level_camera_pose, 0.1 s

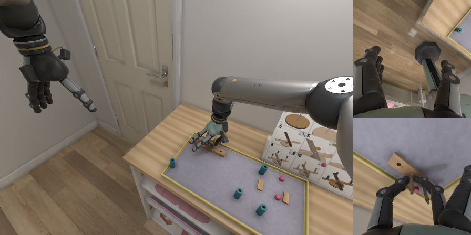R 173 561 487, 0 100 0, -98 0 -21, 4, tips 0 -13 145, 23 102 129, 0 9 147, -23 102 130. L -316 260 369, 0 100 0, 99 0 -11, 126, tips 0 76 145, 23 -74 147, 0 -74 147, -23 -74 147. Base. Camera 614, 0 64 77, 100 0 0
R543640372500600500402500479004t500500500i500500500m500500500r500500500 L421565342500600500599500489126t500500500i500500500m500500500r500500500 B500500500

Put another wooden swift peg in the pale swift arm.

R543638372500600500402500479000t500516492i500494505m500476487r500495505
